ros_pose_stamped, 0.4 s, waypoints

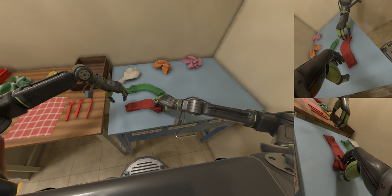R 419 -133 843, 24 24 -94, 69 64 34, 30, tips 15 24 124, 21 69 125, 4 70 125, -12 70 122, -28 71 109. L 460 98 915, -1 1 -100, -15 99 1, 44, tips 15 -17 124, 21 -76 126, 4 -76 125, -13 -76 122, -28 -79 109. Base. Head -8 52. Camera 97 -11 1374, 61 -9 -79, -14 -99 0
right_pose: {position: {x: 0.4189, y: -0.1325, z: 0.8428}, orientation: {x: 0.391, y: 0.904, z: 0.162, w: 0.064}}
right_gripper: {position: 0.0305}
right_thumb: {thumb_x: 0.0153, thumb_y: 0.0237, thumb_z: 0.1241}
right_index: {index_x: 0.0208, index_y: 0.0688, index_z: 0.1254}
right_middle: {middle_x: 0.0039, middle_y: 0.0696, middle_z: 0.1249}
right_ring: {ring_x: -0.0124, ring_y: 0.0696, ring_z: 0.1217}
right_little: {little_x: -0.0276, little_y: 0.0711, little_z: 0.1093}
left_pose: {position: {x: 0.4597, y: 0.0984, z: 0.9149}, orientation: {x: 0.074, y: -0.997, z: -0.007, w: 0.004}}
left_gripper: {position: 0.0440}
left_thumb: {thumb_x: 0.0151, thumb_y: -0.0171, thumb_z: 0.1243}
left_index: {index_x: 0.0209, index_y: -0.0762, index_z: 0.1256}
left_middle: {middle_x: 0.0042, middle_y: -0.0760, middle_z: 0.1250}
left_ring: {ring_x: -0.0129, ring_y: -0.0765, ring_z: 0.1218}
left_little: {little_x: -0.0278, little_y: -0.0788, little_z: 0.1090}
base: {forward: 0.0000, left: 0.0000, turn_left: 0.000}
head: {pan: -0.140, tilt: 0.909}

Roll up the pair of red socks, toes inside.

right_pose: {position: {x: 0.4201, y: -0.1308, z: 0.8411}, orientation: {x: 0.392, y: 0.902, z: 0.167, w: 0.064}}
right_gripper: {position: 0.0185}
right_thumb: {thumb_x: 0.0154, thumb_y: 0.0294, thumb_z: 0.1241}
right_index: {index_x: 0.0208, index_y: 0.0604, index_z: 0.1255}
right_middle: {middle_x: 0.0039, middle_y: 0.0629, middle_z: 0.1249}
right_ring: {ring_x: -0.0124, ring_y: 0.0612, ring_z: 0.1217}
right_little: {little_x: -0.0277, little_y: 0.0627, little_z: 0.1093}
left_pose: {position: {x: 0.4596, y: 0.0987, z: 0.9150}, orientation: {x: 0.074, y: -0.997, z: -0.002, w: 0.004}}
left_gripper: {position: 0.0443}
left_thumb: {thumb_x: 0.0151, thumb_y: -0.0168, thumb_z: 0.1250}
left_index: {index_x: 0.0207, index_y: -0.0762, index_z: 0.1259}
left_middle: {middle_x: 0.0043, middle_y: -0.0756, middle_z: 0.1250}
left_ring: {ring_x: -0.0129, ring_y: -0.0766, ring_z: 0.1217}
base: {forward: -0.0001, left: 0.0002, turn_left: 0.000}
